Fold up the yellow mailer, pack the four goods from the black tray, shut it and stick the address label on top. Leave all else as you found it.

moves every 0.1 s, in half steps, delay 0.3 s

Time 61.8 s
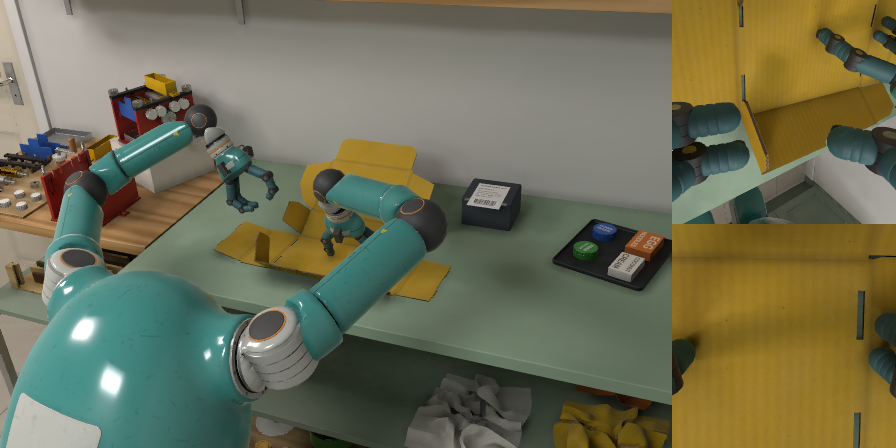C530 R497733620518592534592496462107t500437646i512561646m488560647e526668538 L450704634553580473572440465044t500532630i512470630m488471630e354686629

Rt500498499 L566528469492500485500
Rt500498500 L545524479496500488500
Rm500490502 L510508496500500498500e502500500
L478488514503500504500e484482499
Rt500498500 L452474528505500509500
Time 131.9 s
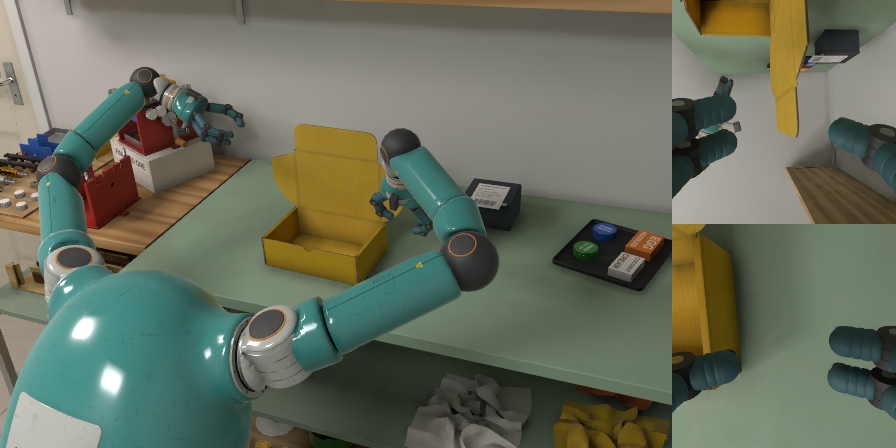C530 R524700595504591540587517453047t500468629i512531631m488531631e541664501 L431670664585546476531491595082t500549646i512450647m488450647e339674624

hold
Li500496499
Rt500499502i500501502m500501502
Rt500490510i500511510m500510510
Rt500477516i500526516m500526516
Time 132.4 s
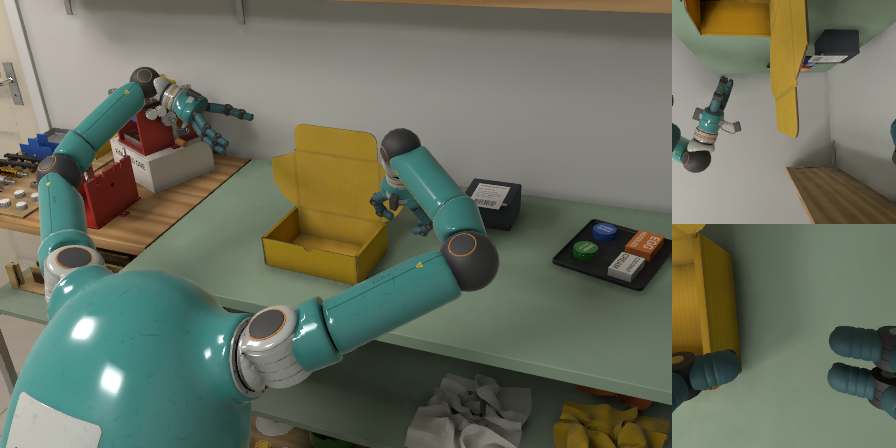C530 R524700595504591540587517453047t500468629i512531631m488531631e541664501 L431670664585546476531491595126t500575646i512427646m488427647e339674624

Rt500464514i500532514m500532514
Ri500527507m500528507
Rt500481501i500515502
Rt500490498i500510499m500510499
Rt500495499
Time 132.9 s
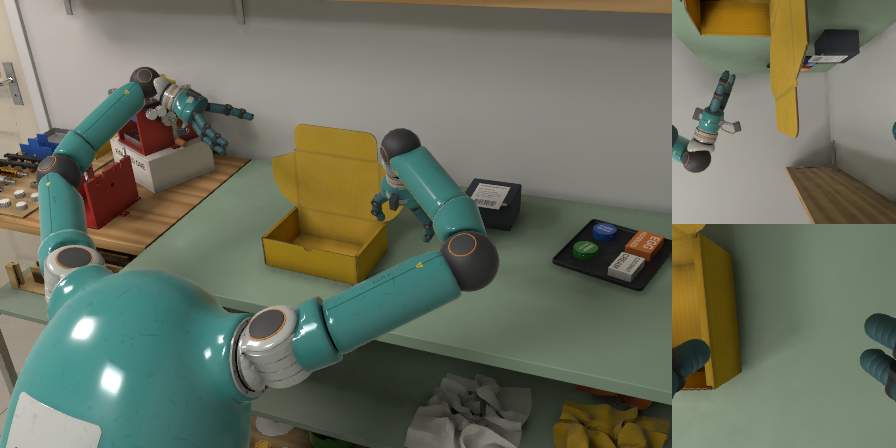C530 R524700595504591540587517453112t500435647i512564647m488564647e541664501 L431670664585546476531491595126t500575645i512426646m488427646e339674624

hold
Rt500499500i500502500
B500499500
B500498501
R500500498 B501498502
R497500496500502500500 B501497503
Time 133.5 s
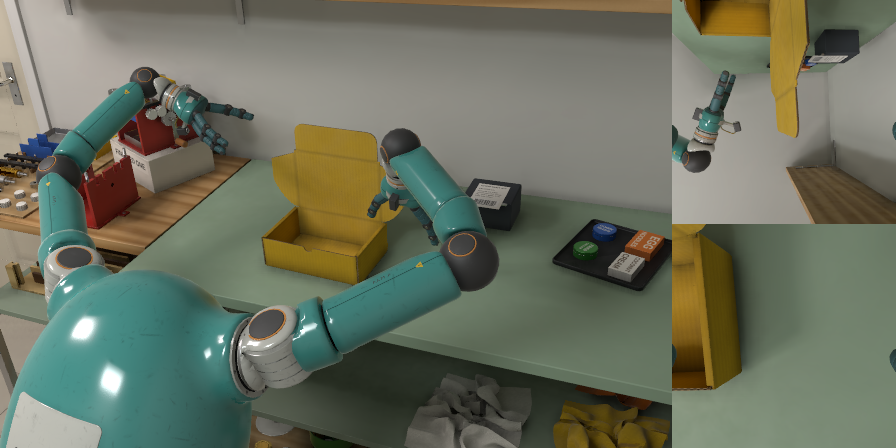C530 R524700595504591540587517453126t500425645i512574646m488573646e541664501 L431670664585546476531491595126t500575645i512426646m488427646e340674624

R495500497 B501496504
R495500495500502500500 B501495504
R497498492 B502494505
R495500495500502500500 B502494506
R495500495500502500500 B502493507
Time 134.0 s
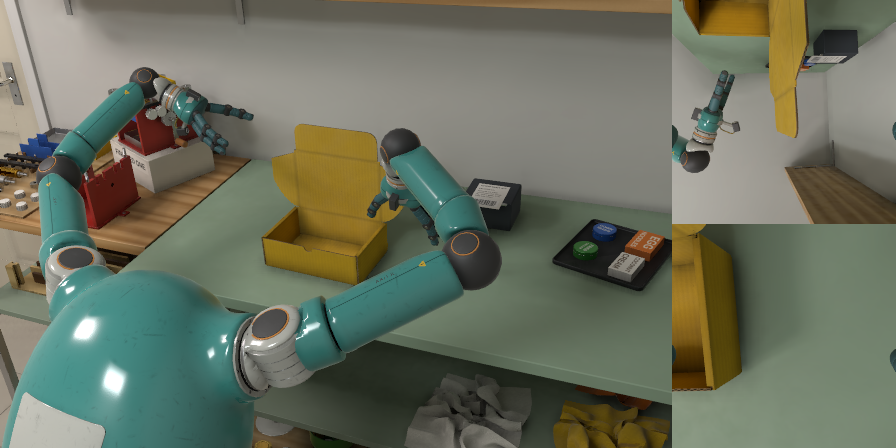C530 R524700595505591540587516453126t500425645i512574647m488573646e543664502 L431670664586546477530491595126t500575645i512426646m488427646e340674623

R493500493500504500500 B502492507
R493500491 B503491508
R493500491500504500500 L502500500 B503490509
R493500491 B503489509
R490500489500504500500 B503489510
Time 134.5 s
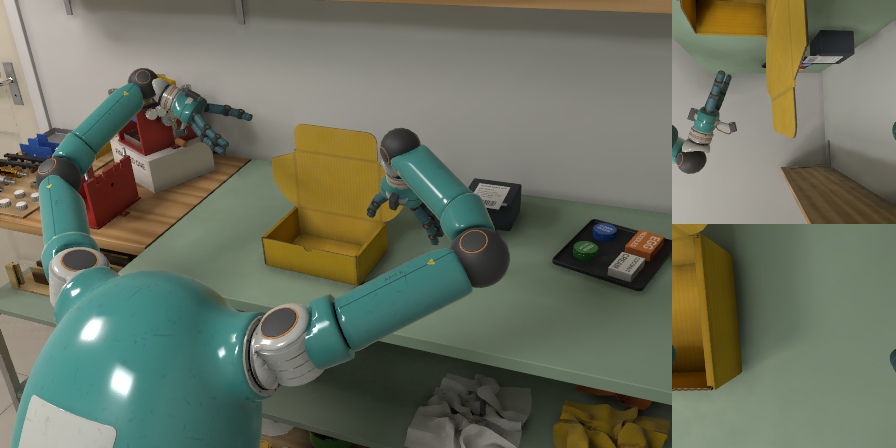C530 R524700595505591541587517453126t500425645i512574647m488573646e547664503 L430670663586546479528491596126t500575645i512426646m488427646e341674620

R490500487500504500500 B503489510
R488500490500504500500 B503488511
R488500490500504500500 B504487511
R490502487500504500500 B504486512
R490502487498506500500 B504486513
